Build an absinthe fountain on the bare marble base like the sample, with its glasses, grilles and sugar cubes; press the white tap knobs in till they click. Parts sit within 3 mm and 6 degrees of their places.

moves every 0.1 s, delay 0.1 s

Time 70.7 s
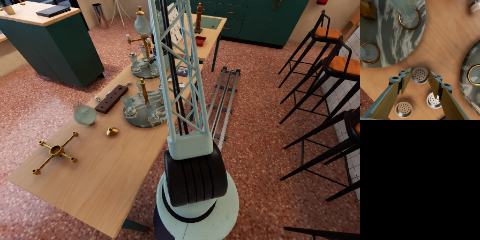C551 R469674475500600500462500593058e483494407

R493467494
R487459490
R481452484
R477448481
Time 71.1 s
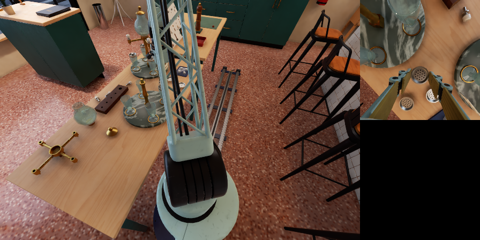C551 R467662473500600501462499593058e483486400

R474448479
R472450478
R469456475
R465465471
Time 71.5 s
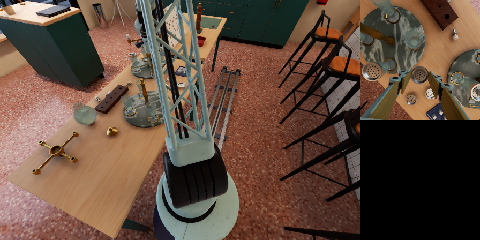C551 R457641464500600501462499593058e479472384

R463480469
R464495470
R469506475
R476510481
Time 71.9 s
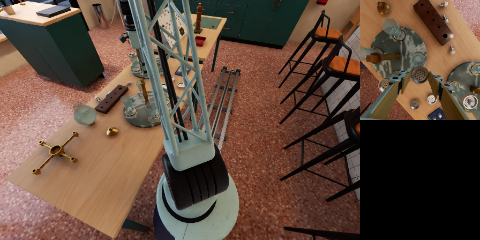C551 R442632452501600501462499593058e473465372

R486511488
R493509494
R498506498
R499502500
